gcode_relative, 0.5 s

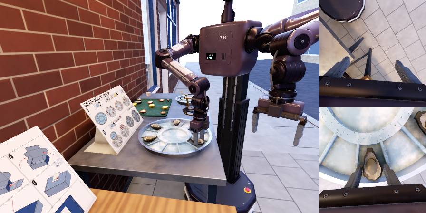R 371 79 38, 0 0 -100, -99 -16 0, 52. L 380 390 197, 0 0 -100, 0 100 0, 110. Base. Camera 973 535 482, -59 -74 -33, -77 63 -5

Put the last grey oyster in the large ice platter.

T1 G91 G1 X-3.7 Y-23.3 Z39.2 A0.4 B-0.1 C-3.8 S59.8
